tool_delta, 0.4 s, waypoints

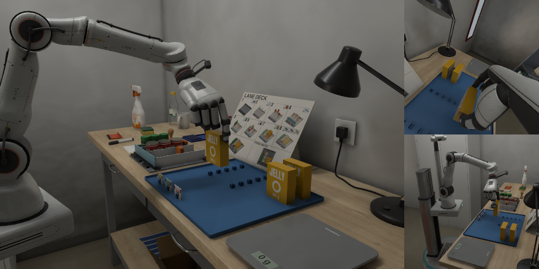R 42 238 1008, 19 98 10, 50 -1 -87, 55, tips 21 14 177, 21 117 178, 9 64 89, -15 60 80, -31 60 72. Base. Camera 423, 0 23 97, 100 2 0

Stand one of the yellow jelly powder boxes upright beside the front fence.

R462337490501498500485t501513499i501487499m500500500r500500500l501499500 B500500500
